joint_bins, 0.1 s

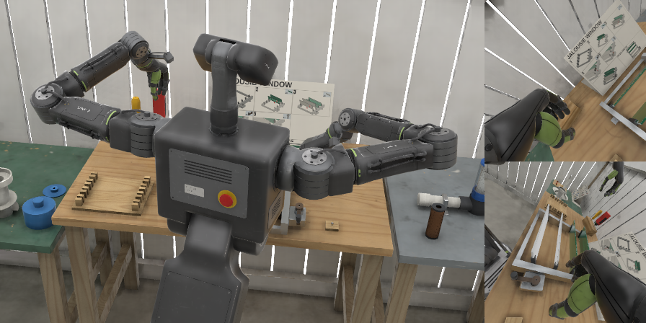R joints 100 56 -108 117 113 -47 -38, 387 -129 162, 0 0 -100, 6 100 0, 57, tips 15 -1 124, 15 97 126, 6 44 74, -10 40 66, -22 39 60. L joints 84 87 -61 117 82 -79 30, 420 395 301, 0 0 -100, -100 0 0, 26, tips 15 -26 125, 21 -67 125, 4 -67 125, -13 -68 122, -28 -70 109. Torso joints 444. Base. Camera -1128 -482 1134, 80 30 -52, 37 -93 3

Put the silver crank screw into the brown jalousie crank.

121 127 123 123 121 137 129 116 128 131 124 128 127 128 128 128 128 128 128 128 128 128 128 127 128 127 128 128 129 128 69 128 128 128 128 128 128 128 128 128 128 128 128 128 128 128 129 128 128 128
